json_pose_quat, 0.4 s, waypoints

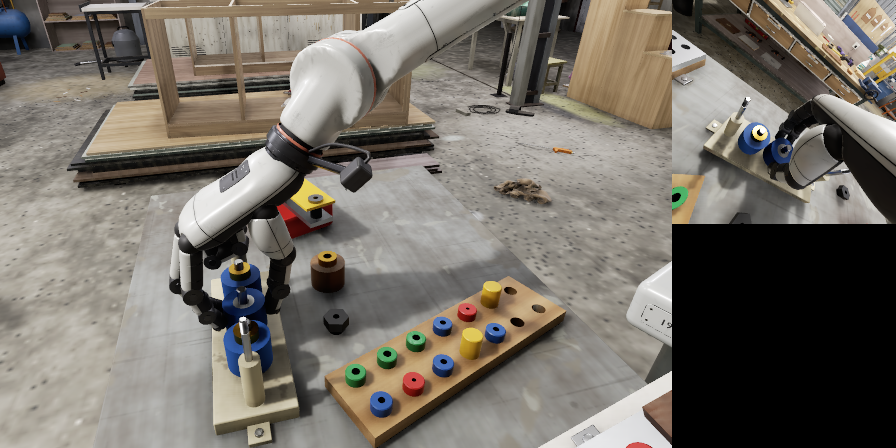R 681 -348 916, 0 0 -100, 94 -34 0, 42, tips 23 30 177, 34 94 178, 9 94 178, -14 61 80, -31 59 72. Base. Camera 815 68 1284, -48 -71 -52, -83 56 -1
{"arm": {"position": [0.681, -0.348, 0.916], "rotation": [0.001, 0.819, 0.574, -0.002], "gripper": 0.042, "thumb": [0.023, 0.030, 0.177], "index": [0.034, 0.094, 0.178], "middle": [0.009, 0.094, 0.178], "ring": [-0.014, 0.061, 0.080], "little": [-0.031, 0.059, 0.072]}, "base": [0.000, 0.000, 0.000]}

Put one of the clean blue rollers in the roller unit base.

{"arm": {"position": [0.681, -0.348, 0.914], "gripper": 0.028, "thumb": [0.023, 0.040, 0.175], "index": [0.034, 0.089, 0.176], "middle": [0.009, 0.089, 0.176], "ring": [-0.015, 0.061, 0.080], "little": [-0.030, 0.059, 0.072]}}
